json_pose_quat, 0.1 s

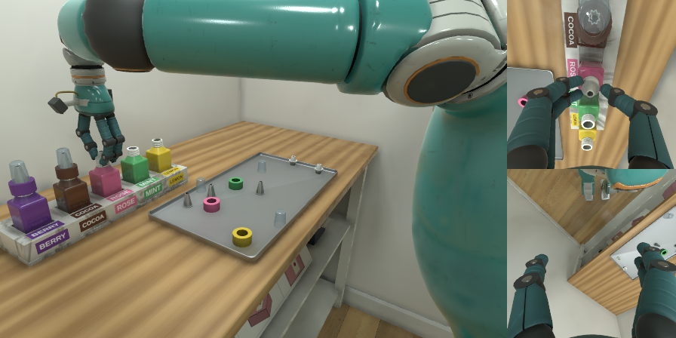R 293 -83 1162, 0 0 -100, 0 100 0, 126, tips 0 -75 146, 12 74 147, -12 74 147. L 446 632 927, 0 0 -100, 74 67 0, 25, tips 0 22 145, 12 -20 146, -12 -20 146. Base. Camera -246 528 1170, 87 -30 -39, -31 -95 3
{"right": {"position": [0.293, -0.083, 1.162], "rotation": [0.001, -0.001, -1.000, 0.000], "gripper": 0.126, "thumb": [0.000, -0.075, 0.146], "index": [0.012, 0.074, 0.147], "middle": [-0.012, 0.074, 0.147]}, "left": {"position": [0.446, 0.632, 0.927], "rotation": [0.002, -0.404, -0.915, -0.001], "gripper": 0.025, "thumb": [0.000, 0.022, 0.145], "index": [0.012, -0.020, 0.146], "middle": [-0.012, -0.020, 0.146]}, "base": [0.000, 0.000, 0.000]}

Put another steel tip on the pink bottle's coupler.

{"right": {"position": [0.293, -0.084, 1.162]}, "left": {"position": [0.446, 0.632, 0.928], "gripper": 0.028, "thumb": [0.000, 0.024, 0.145], "index": [0.012, -0.023, 0.146], "middle": [-0.012, -0.023, 0.146]}}
